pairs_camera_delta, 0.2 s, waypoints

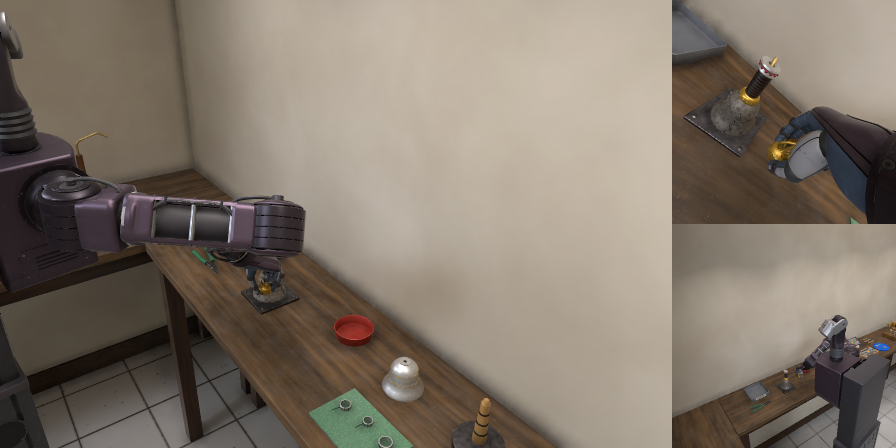R -163 146 1193, -1 89 46, 82 -26 51, 22, tips 13 23 104, 20 57 105, 6 57 105, -8 35 47, -18 35 42. Base. Camera 768, 1 -89 -46

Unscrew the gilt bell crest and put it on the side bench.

position x=+1 y=+33 z=+3 rotation rx=-0.2 ry=+6.0 rz=+2.8 grip=-15 thumb thumb_x=+2 thumb_y=+18 thumb_z=-6 index index_x=-1 index_y=-8 index_z=-2 middle middle_x=+0 middle_y=-10 middle_z=-4 ring ring_x=+0 ring_y=-1 ring_z=+1 little little_x=+0 little_y=+0 little_z=+0
